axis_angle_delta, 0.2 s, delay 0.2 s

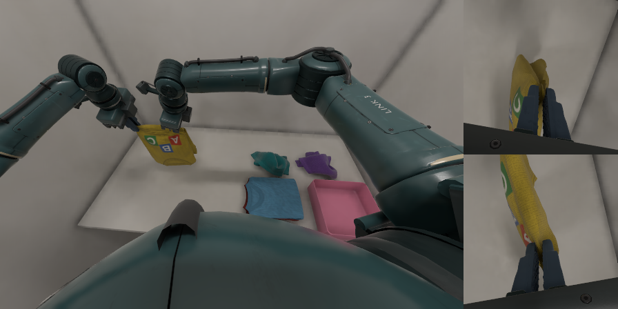R 543 64 1060, 37 19 -91, 89 -36 29, 7. L 587 201 1059, 30 -4 -95, 90 -31 30, 7. Base. Head -14 50. Camera 104 -19 1403, 62 -16 -77, -24 -97 0

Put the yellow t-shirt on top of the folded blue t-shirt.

right position: -0.9 0.2 0.0; rotation: 0.07 0.30 -0.95 1.6; gripper: 0.7
left position: -0.5 0.2 0.1; rotation: 0.00 0.00 -1.00 1.5; gripper: 0.7
base: 0.0 0.0 0.0
